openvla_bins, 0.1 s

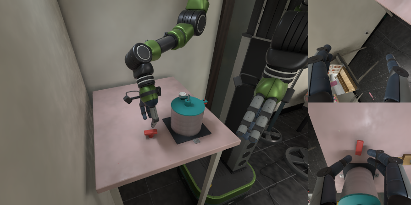R -15 66 598, 4 81 58, -41 -52 75, 35, tips 0 -27 145, 12 26 146, -12 26 147. L 227 77 374, -43 90 3, 50 21 84, 126, tips 0 75 145, 12 -74 147, -12 -74 147. Camera 486, -3 -82 -57

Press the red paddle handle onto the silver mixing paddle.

128 130 129 128 135 133 72 128 128 128 128 128 128 128 128 128 128 128 128 128 128 128 255 128 128 128 128 128 128 128 128 128
